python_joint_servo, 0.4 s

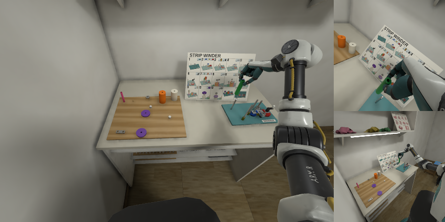R joints 56 43 71 60 -90 -16, 595 -476 233, 9 23 -97, 97 21 14, 5, tips 16 34 124, 16 63 125, 6 45 63, -10 43 56, -22 42 50. Torso joints 317. Base. Head -8 43. Camera 100 -18 598, 68 -10 -72, -14 -99 0
arm.servo_j([0.986, 0.752, 1.233, 1.050, -1.565, -0.277])
arm.gripper.move(0.005)
arm.move_thumb(0.016, 0.034, 0.124)
arm.move_index(0.016, 0.063, 0.125)
arm.move_middle(0.006, 0.045, 0.063)
arm.move_ring(-0.010, 0.043, 0.056)
arm.move_little(-0.022, 0.042, 0.050)
torso.move(0.317)
base.move(0.000, 0.000, 0.000)
head.move(-0.141, 0.752)

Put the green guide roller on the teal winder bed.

arm.servo_j([0.996, 0.743, 1.216, 1.039, -1.565, -0.286])
arm.gripper.move(0.000)
arm.move_thumb(0.017, 0.044, 0.121)
arm.move_index(0.017, 0.054, 0.123)
arm.move_ring(-0.010, 0.044, 0.056)
arm.move_little(-0.021, 0.042, 0.050)
base.move(-0.019, 0.004, -0.109)
